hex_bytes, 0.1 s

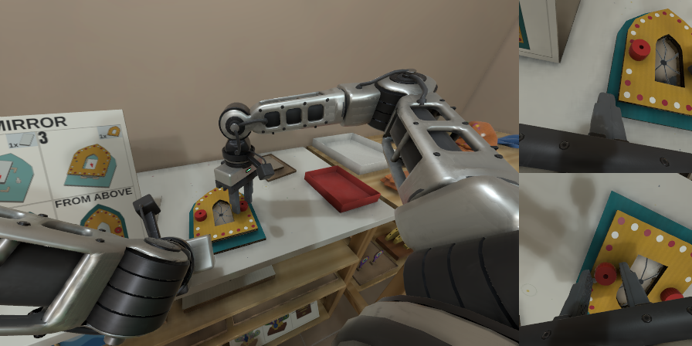R -44 299 337, 0 100 0, -58 0 -82, 38. L -148 319 214, -21 74 64, 95 0 32, 0. Base. Head -37 32. Camera 342, 0 53 85, 100 0 0

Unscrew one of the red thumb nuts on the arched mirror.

8068018007FF800ACEA83800800800800800800FFF800800800800800
